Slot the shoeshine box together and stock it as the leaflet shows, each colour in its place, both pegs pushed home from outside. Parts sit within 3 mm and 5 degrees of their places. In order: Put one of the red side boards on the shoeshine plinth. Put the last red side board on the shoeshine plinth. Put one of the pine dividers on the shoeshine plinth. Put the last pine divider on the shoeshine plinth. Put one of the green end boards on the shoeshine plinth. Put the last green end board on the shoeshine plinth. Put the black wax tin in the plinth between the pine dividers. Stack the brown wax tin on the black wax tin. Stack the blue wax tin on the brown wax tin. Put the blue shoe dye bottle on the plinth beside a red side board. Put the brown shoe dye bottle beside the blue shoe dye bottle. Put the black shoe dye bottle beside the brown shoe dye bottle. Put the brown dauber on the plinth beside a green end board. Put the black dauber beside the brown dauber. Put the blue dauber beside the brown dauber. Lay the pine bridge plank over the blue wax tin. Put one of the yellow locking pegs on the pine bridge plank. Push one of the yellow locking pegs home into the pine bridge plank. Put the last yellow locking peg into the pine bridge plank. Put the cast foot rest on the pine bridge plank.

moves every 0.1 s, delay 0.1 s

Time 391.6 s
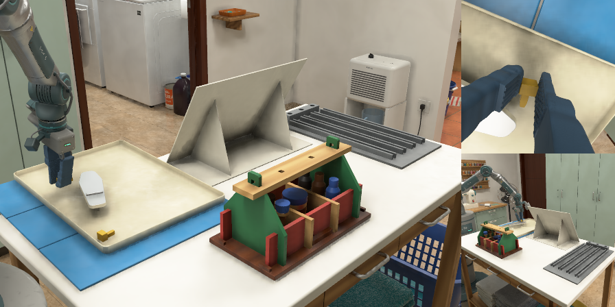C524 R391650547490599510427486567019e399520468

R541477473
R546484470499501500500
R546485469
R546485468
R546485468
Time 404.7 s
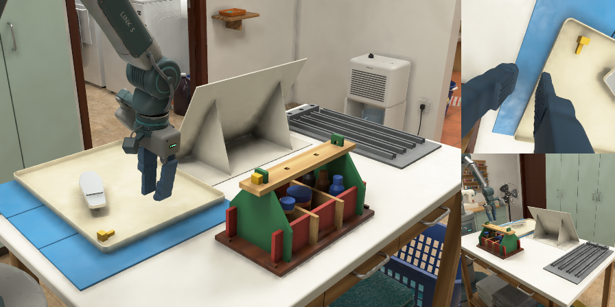C524 R452634491491599509426487567025e428496434

R450523509500498501500
R452524509500498501500
R454525508501498501500
R464525506
R480525503
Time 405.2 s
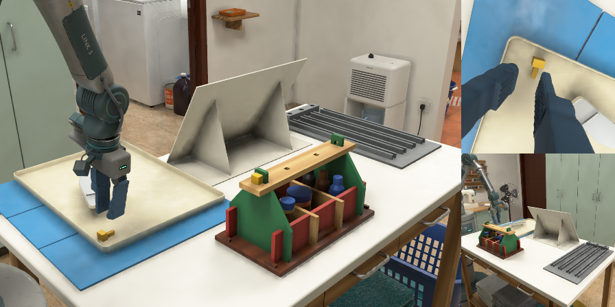C524 R428647496490599508424487564025e420501446

R493520500
R499509499
hold
hold
hold
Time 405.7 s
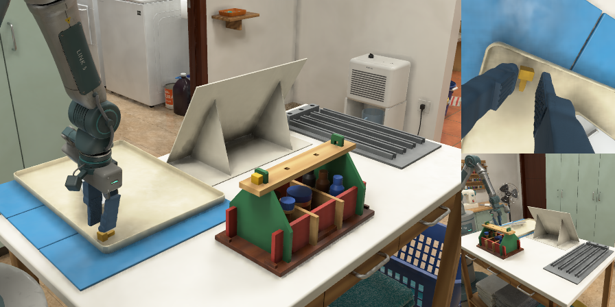C524 R426653496489599509425486564025e420504450

R500499499
hold
R501499499
hold
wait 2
R499504499
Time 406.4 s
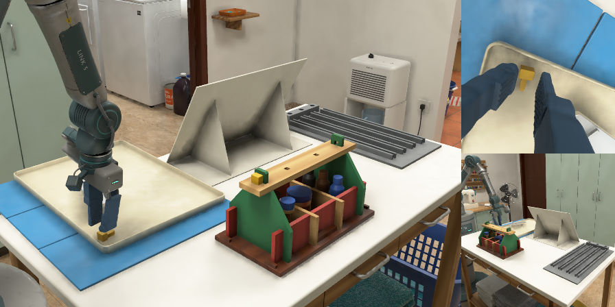C524 R427653497489599509425486564025e420504450

R498509499
R499513499500499500500
R500513499
R501511498
R502507497
